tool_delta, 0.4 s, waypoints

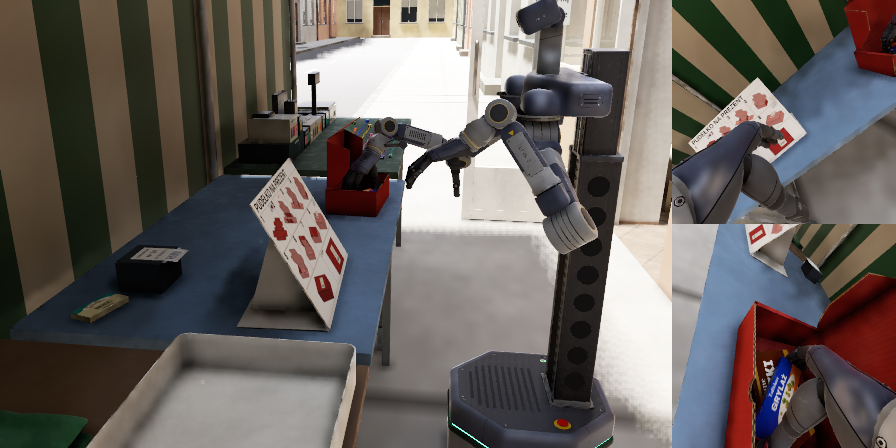R 88 555 2011, -4 100 3, -70 -1 -72, 96, tips 16 -21 118, 21 109 122, 4 109 124, -12 108 120, -28 103 103. L 236 395 1476, -17 99 3, 96 17 -21, 96, tips 15 11 123, 21 -104 125, 4 -105 126, -12 -105 122, -28 -104 102. Base. Camera 1398, 0 31 95, 100 1 0

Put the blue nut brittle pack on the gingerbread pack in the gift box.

R500499501501500500500t501496498i500506498m500505498r500504498l500502499 L500500500t500500500i500500500m500500500r500500500l500500500 B500500500
